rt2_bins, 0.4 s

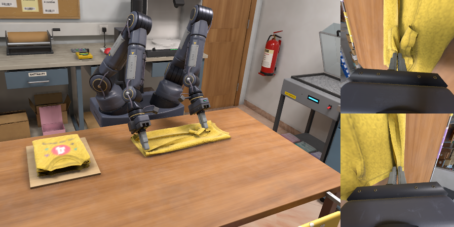R 491 -147 24, 67 4 -74, 74 8 67, 4. L 433 167 37, 64 3 -77, -76 -7 -64, 3. Base. Camera 1470 -568 672, -80 43 -42, 44 90 7

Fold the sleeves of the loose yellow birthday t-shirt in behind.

0 125 128 129 129 129 128 243 125 128 129 127 129 128 255 128 128 128
